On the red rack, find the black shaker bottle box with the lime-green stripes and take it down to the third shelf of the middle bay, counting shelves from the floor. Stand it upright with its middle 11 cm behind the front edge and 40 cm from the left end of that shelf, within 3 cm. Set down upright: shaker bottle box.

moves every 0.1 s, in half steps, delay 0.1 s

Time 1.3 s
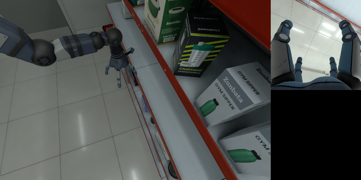C560 R477650365502600501496501400150t500414647i586500647m500586647r414500647e417580334

hold
B496500500
B484500500
B469500500
B456500500
B447500500
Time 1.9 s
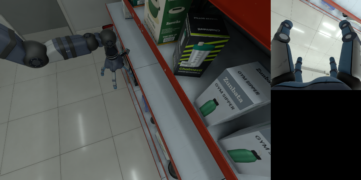C560 R469650362502600501496501400150t500414647i586500647m500586647r414500647e411580332

B442500500
B442500500
B448500500
B458500500
B470500500
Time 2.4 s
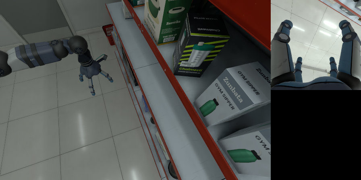C560 R441650353502600501496501400150t500414647i586500647m500586647r414500647e383580323

B485500500
hold
hold
hold
hold
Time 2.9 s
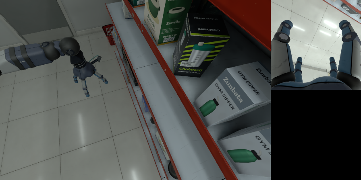C560 R436650351502600501496501400150t500414647i586500647m500586647r414500647e375580320

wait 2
R500506500e500506500
R500522500e500522500
R500536500e500536500
R500542500e500542500
R500536500e500536500
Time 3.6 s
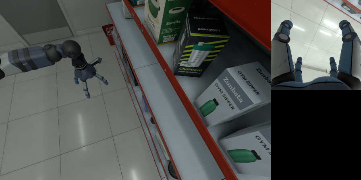C560 R435655351502600501496501400150t500414647i586500647m500586647r414500647e376585320

R500520500e500522500
hold
hold
R500500500
hold
hold
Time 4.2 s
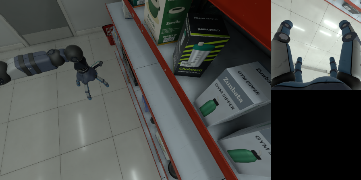C560 R435659351502600501496501400150t500414647i586500647m500586647r414500647e376590320

R512496503501488496500
R527490507502468490500
R545480509502448484500
R557472510503432478500
R571462512501426471500
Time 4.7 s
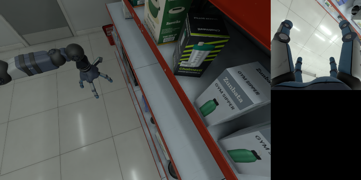C560 R443656352510599504525502403150t500414647i586500647m500586647r414500647e377589320

R582454510500432465500
R588446512499438463500
R585442505493440461500
R582438502489440460500
R581434498485442459500
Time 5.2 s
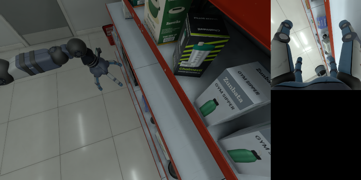C560 R466642355536592515574482436150t500414647i586500647m500586647r414500647e382587318

R578432495480446458500
R574428492476446457500
R571426489470448455500
R570424482466450456500
R565420481461452457500
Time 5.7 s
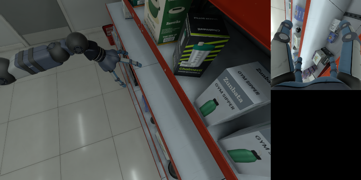C560 R487623353560577521580442487150t500414647i586500647m500586647r414500647e387584317

R562418476455454456500
R556420473451456457500
R553416468447456458500
R550416465440458460500
R545414462434462461500
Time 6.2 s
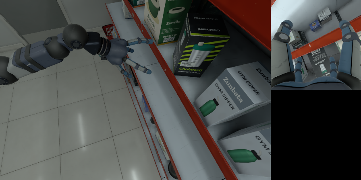C560 R503600345578559520545424547150t500414647i586500647m500586647r414500647e392581316

R541414459429464462500
R537416451426466465500
R535416451424468467500
R530420454425472469500
R522430460434480473500
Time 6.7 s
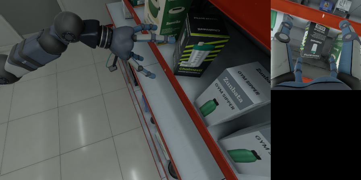C560 R514576333590542513502467594150t500414647i586500647m500586647r414500647e397577314

R516446469447486481500
R509466480468492488500
R504486491487496495500
hold
hold
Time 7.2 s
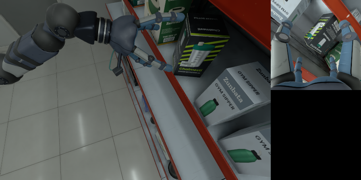C560 R517565327593534510490500599150t500414647i586500647m500586647r414500647e400575312

hold
hold
hold
R500502502
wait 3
R500506500
R500512500
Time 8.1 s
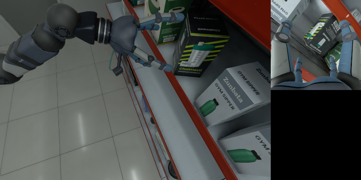C560 R517566327594534510490500599150t500414647i586500647m500586647r414500647e400575312

R500516500
R500514500
R500510500
hold
hold
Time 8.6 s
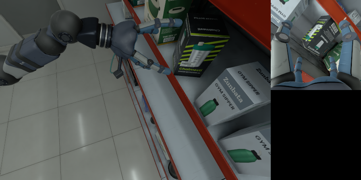C560 R517569327593534510490500599150t500414647i586500647m500586647r414500647e399576312

hold
hold
hold
R500498498
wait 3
B504502500
B513507500
R501498502 B523512500
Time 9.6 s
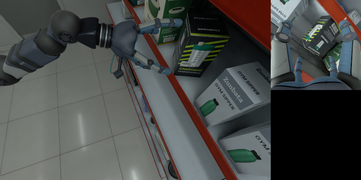C560 R518569327593534509490500599150t500414647i586500647m500586647r414500647e399576312

B525513500
B516509500
hold
R499502498
hold
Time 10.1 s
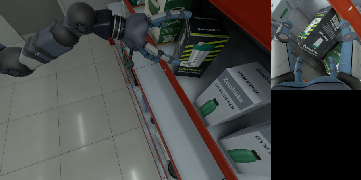C560 R525569335593534509490500599150t500414647i586500647m500586647r414500647e406576320

hold
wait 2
Ri506500498r494500498
Ri516500492r484500492
Ri516500491r484500491
Ri522500485r478500485
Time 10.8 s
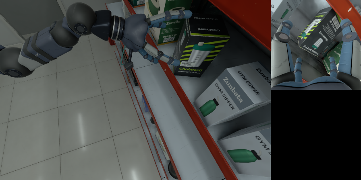C560 R524569335593534510490500599150t500414647i592500644m500586647r408500644e406576319

Ri516500489r484500489
Ri512500491r488500491
hold
Ri501500499r499500499
R504498501t500502500m500498500
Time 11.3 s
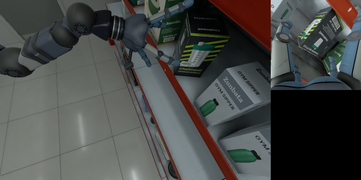C560 R524569335593534510490500599150t500414647i614500630m500586647r386500630e406576319

R513494507500504500500t500505500m500495500
R527490515500508500500t500508500m500492500
R548490524500514500500t500510500m500490500
R560492525500520500500t500502501i501500499m500497501r499500499
R560502523500522500500t500506501i499500500m500491502r501500500
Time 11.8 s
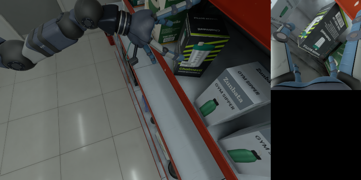C560 R530567337594534504496500600138t500423647i613500631m500577647r387500631e411570324

R551516517500520500500t500498499i502500498m500499499r498500498
R538522512500516500500t500501499m500499499
R527520507500512500500m500503499
R514512501t500507501i502500498m500492501r498500498
Rt500501500i503500497m500499500r497500497
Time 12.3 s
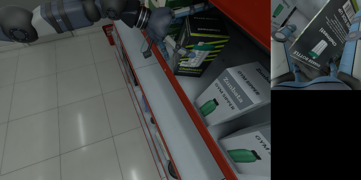C560 R543571341594534489511500599133t500425647i612500632m500574647r388500632e421553334

R498502500500500502500t500503500m500497500
Rt500507500i501500499m500492500r499500499
Rt500502499i504500497m500499499r496500497
Rt500502499m500498499
Rt500502499m500498499
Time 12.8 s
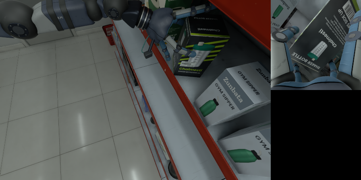C560 R543571341593534489512500599117t500432647i611500633m500566647r389500633e421552334

Rt500503500
Rt500504500m500495500
Rt500504500m500495500
Rm500495500
Rt500503500m500495500
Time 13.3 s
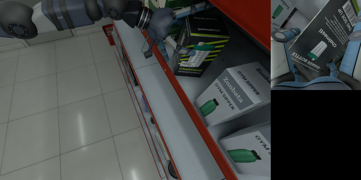C560 R543571341593534489512500599109t500436646i615500629m500562646r385500629e421552334

Rt500503500m500495500
Rt500500501m500498500
Rt500505501i497500502m500490500r503500502
Rt500511500i494500505m500482499r506500505
Rt500515499i494500505m500479498r506500505
Ri494500505r506500505
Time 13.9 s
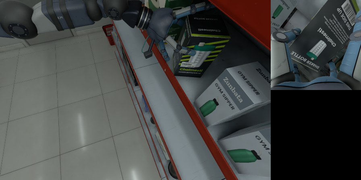C560 R543571341593534489512500599104t500438647i612500631m500558647r388500631e421552334

Rt500516499i494500505m500477497r506500505
Ri493500505r507500505
Ri493500504r507500504
Ri494500504r506500504
Ri493500504r507500504
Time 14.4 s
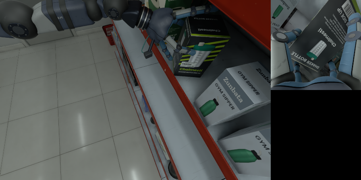C560 R543571341593534489512500599102t500439646i602500639m500558646r398500639e421552334

R500498500i493500504r507500504
R500484500
R498470500
R488464497i497500501r503500501
R473468491
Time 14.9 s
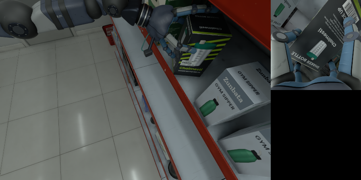C560 R543568341593535489512500599102t500439646i595500643m501558646r406500644e421551334

R455476483i497500501r503500501
R438482476i497500501r502500501
R426490473
R428494474
R444498478m498478498
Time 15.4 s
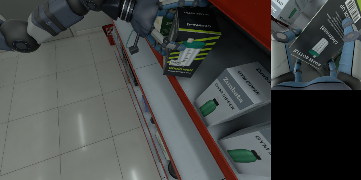C560 R530562336593535489512500599102t500439647i591500644m501557646r410500645e413565333

R463500484
R481500493
hold
hold
hold
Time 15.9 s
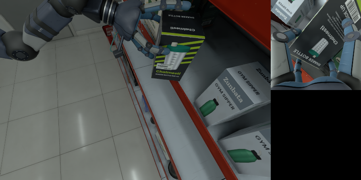C560 R520562333593535489512500599102t500439647i591500644m501557646r410500645e408571332

B495500500
B482500500
B466500500
B457500500
B458501500
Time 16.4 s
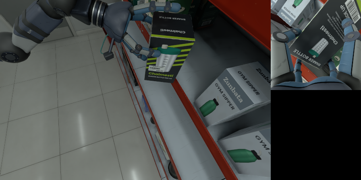C560 R511562330593535489512500599102t500439647i591500644m500557646r410500645e401571330

B468501500
B484500500
hold
hold
hold
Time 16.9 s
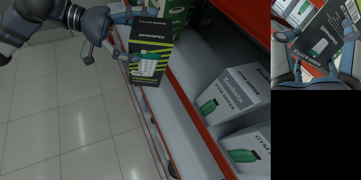C560 R501562326593535489512500599102t500439647i591500644m500557646r410500645e388571325

hold
hold
hold
R494512500500498500500
R483528502500496500500
R471554501500492500500
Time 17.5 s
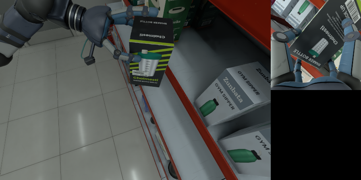C560 R501563327593535489512500599102t500439647i591500644m500557646r410500645e388572325

R462570503500488498500
R454586503500486500500
R451590504500486500500
R450594504500486500500
R450594504500486498500
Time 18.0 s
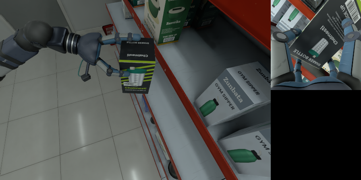C560 R490583328594535499502500600102t500439647i591500644m500557646r410500645e372586317

R450594504500484498500
R451592504500484500500
R450592502500486500500
R451592504500486500500
R450596504500484500500
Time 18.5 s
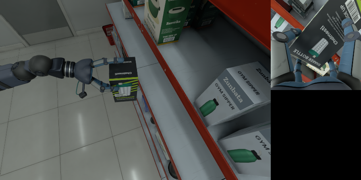C560 R476608329593535511488500599102t500439647i591500644m500557646r410500645e353595308

R451594504500484500500m497478498
R450594504500486500500
R451590504500486500500
R454586503500486500500
R458578502500488500500i499500501m499478498
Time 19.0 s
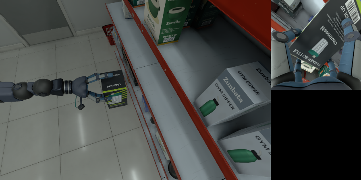C560 R463634331591535524475500597102t500439647i591500644m499557647r410500645e342598303

R468560502500490500500
R481538503500494500500
R494516500
R498504501500498500500
hold
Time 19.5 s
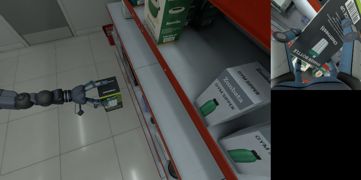C560 R455648332589535530468500595102t500439647i591500645m499557647r410500645e340598302

Rm500478497
B501500500
B505498500
B513493500
B522488500
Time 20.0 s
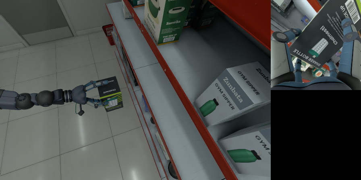C560 R457648332588535531467500594102t500439647i591500645m500557647r410500645e341598302

B531483500
B539479500
B547476500
B552473500
B556471500
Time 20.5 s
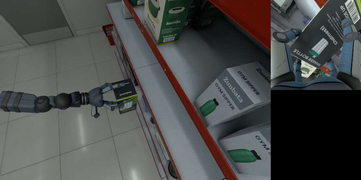C560 R479648328588535531467500594102t500439647i591500645m500557647r410500645e361598299

B559469500
B560469499
B559469499
B558470500
B555471500
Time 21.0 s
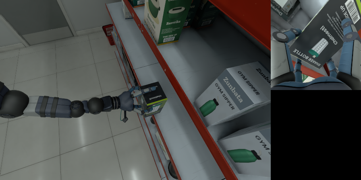C560 R515648323588535531467500594102t500439647i591500645m500557647r410500645e396598294

B550474500
B544477500
B537481500
B529485500
B521489500
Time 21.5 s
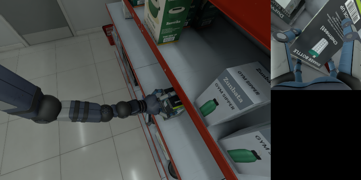C560 R543648319588535531467500594102t500439647i591500645m500557647r410500645e425598289

B512494500
R498500500
hold
hold
hold
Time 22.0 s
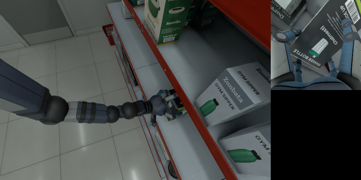C560 R547648318588535531467500594102t500439647i591500645m500557647r410500645e432598289

hold
R500500500
R500504500
R500508500m501478498
R500510502
R500512502
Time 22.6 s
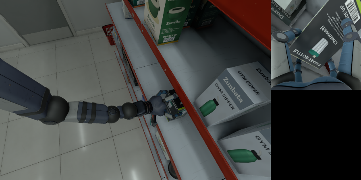C560 R547649318588535531467500594102t500439647i591500645m500557647r410500645e432598289

R500510500
R500510500m498478498
R500512500
R500512502
R500510500
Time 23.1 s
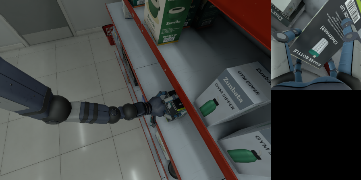C560 R547652318588535531467500594102t500439647i591500645m500557647r410500645e434598289

R500510500
R502510500
R500510500
R500510500
R500512500
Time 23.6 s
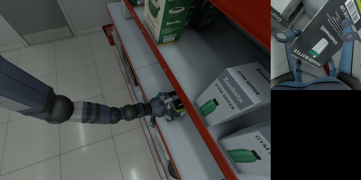C560 R547655318588535531467500594102t500439647i591500645m500557647r410500645e436598289

R500512500
R500512500
R500500500500500500500
Rm502478498
hold
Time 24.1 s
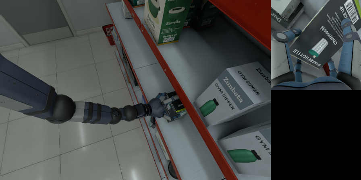C560 R547657318589534531467501594102t500439647i590500645m499557647r410500645e437597289

R500500500
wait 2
Rt500513499m500480498
Rt500506500m500491500
Rt500499500m500500501
Rm500501500
hold
Rt500500501m500500499
Rt500499501m500501500
Rt500493501i504500498m500506500r495500498
Rt500489500i514500492m501511500r486500492
Rr485500491
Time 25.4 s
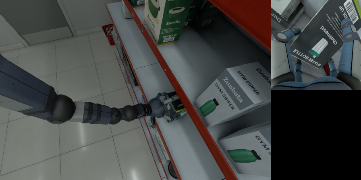C560 R547657318589535531467500594111t500435648i591500645m499561647r409500645e437597289

Rt500495499i513500492r487500491
R496488499t500495499i512500491m500505500r488500492
R492474498i510500492m500504500r491500493
R475468492t500495500i508500494m500505500r493500495
R458470486t500499500m500503500
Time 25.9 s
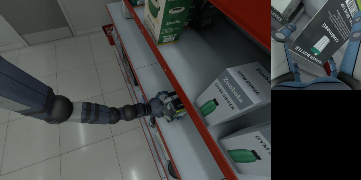C560 R546654318589535531467500594134t500423647i610500633m500573647r389500632e434598289

R432478475t500497500m500505500r498500498
R413486470t500501500m500501500
R403492466t500497500m500503500
R407494467t500499500m500501500
R426494473t500496500m500504500
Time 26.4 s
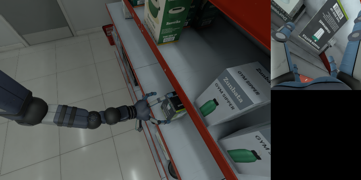C560 R527649311588535531467500594141t500420647i615500629m500578647r386500629e412598288

R449496483t500497500m500504500
R475496492t500499500
hold
R500500500
hold
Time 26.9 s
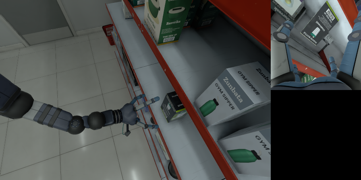C560 R515648307589535531467500594150t500417647i615500629m500583647r386500629e402596293

hold
hold
hold
R500502498
hold
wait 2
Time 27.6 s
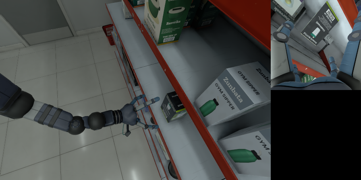C560 R515648307589534531467500594150t500417647i615500629m500583647r386500629e402596293

hold
hold
hold
hold
hold
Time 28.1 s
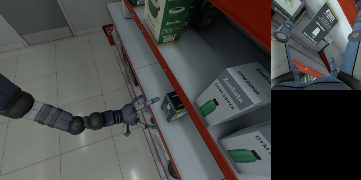C560 R515648307589535531467500594150t500417647i615500629m500583647r386500629e402596293

hold
hold
hold
hold
hold
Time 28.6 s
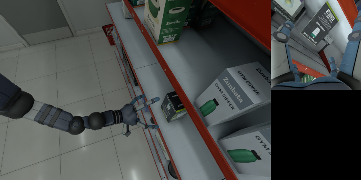C560 R515648307589535531467500594150t500417647i615500629m500583647r386500629e402596293

done
